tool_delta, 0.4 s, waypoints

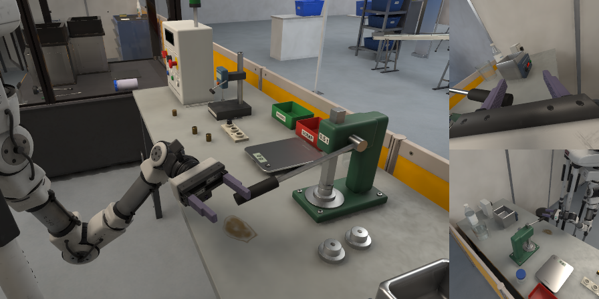R 2 390 496, 64 5 -76, -76 13 -63, 76. Camera 539, -1 48 88, 100 2 0

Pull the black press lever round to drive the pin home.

R441493510497501493498
